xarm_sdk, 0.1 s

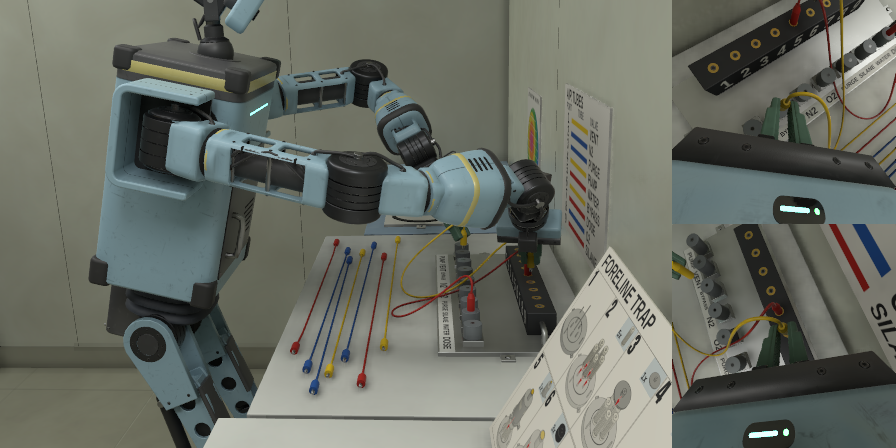R 647 -87 103, 11 60 -79, 98 -20 -1, 12. L 523 83 102, 43 -43 -79, -72 -69 -2, 12. Base. Camera 461 -1526 570, -12 96 -26, 99 11 -5
right.set_servo_cartesian([647.1, -86.7, 103.5, -179.5, -37.6, 78.4])
right.set_gripper_position(95)
left.set_servo_cartesian([523.1, 83.4, 102.2, -178.8, -37.9, -47.0])
left.set_gripper_position(95)
base.move(0.0, 0.0, 0.0)

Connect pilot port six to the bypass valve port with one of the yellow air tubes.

right.set_servo_cartesian([646.2, -86.9, 101.8, -179.5, -37.5, 78.4])
right.set_gripper_position(0)
left.set_servo_cartesian([523.2, 84.1, 101.2, -178.7, -37.8, -46.9])
left.set_gripper_position(0)
base.move(-0.1, 0.0, 0.0)
